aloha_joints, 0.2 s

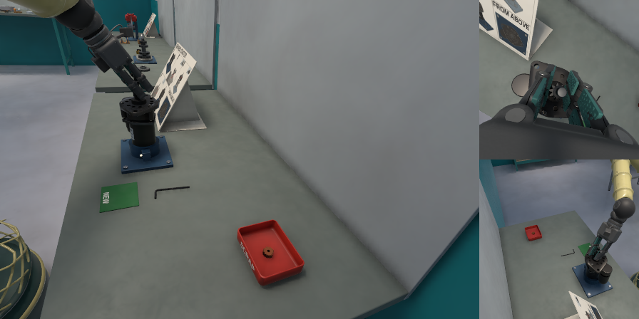R joints 145 44 42 119 -88 -50 59, 745 -197 224, 55 9 -83, 16 -99 0, 25. Torso joints 479. Base. Camera 608 -959 464, 47 70 -53, 86 -50 9
[2.535, 0.767, 0.735, 2.071, -1.543, -0.872, 1.032, 0.22, 0.479, 0.000, 0.000, 0.000]

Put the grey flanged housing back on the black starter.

[2.535, 0.768, 0.734, 2.073, -1.544, -0.870, 1.034, 0.00, 0.479, 0.000, 0.000, 0.000]
